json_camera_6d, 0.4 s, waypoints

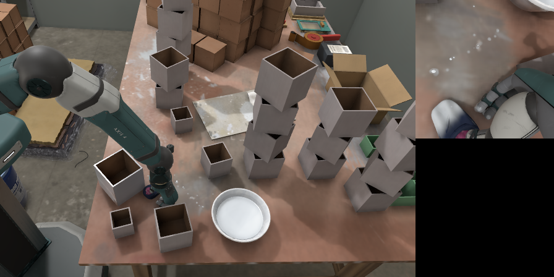R -168 189 1028, -56 25 79, 61 77 19, 28, tips 15 25 124, 21 68 125, 4 68 125. Base. Camera 1709, 8 -67 -74
{"arm": {"position": [-0.168, 0.189, 1.028], "rotation": [0.560, -0.587, 0.585, 0.612, 0.769, 0.185], "gripper": 0.028, "thumb": [0.015, 0.025, 0.124], "index": [0.021, 0.068, 0.125], "middle": [0.004, 0.068, 0.125]}, "base": [0.000, 0.000, 0.000]}

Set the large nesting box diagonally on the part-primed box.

{"arm": {"position": [-0.168, 0.186, 1.026], "rotation": [0.560, -0.587, 0.585, 0.612, 0.769, 0.185], "gripper": 0.040, "thumb": [0.015, 0.019, 0.124], "index": [0.021, 0.075, 0.125], "middle": [0.004, 0.075, 0.125]}, "base": [0.000, 0.000, 0.000]}
